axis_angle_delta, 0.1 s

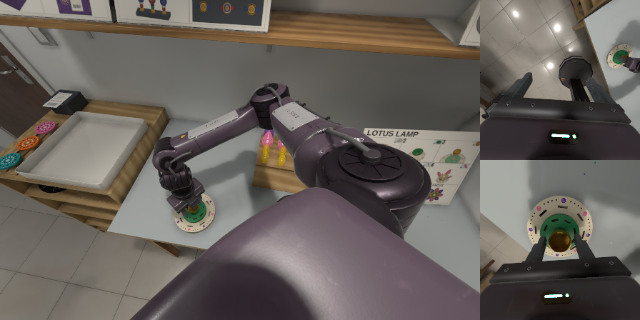R 418 -118 65, 0 0 -100, 3 -100 0, 56. L 428 279 421, 0 0 -100, 0 -100 0, 110. Base. Head -45 54. Camera 108 -51 716, 42 -42 -81, -71 -71 0

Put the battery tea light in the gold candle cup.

right position: 0.0 0.1 0.1; rotation: -0.84 -0.50 0.19 0.2
left position: 0.0 0.0 0.0
base: 0.0 0.0 0.0
head: 0.1 0.0
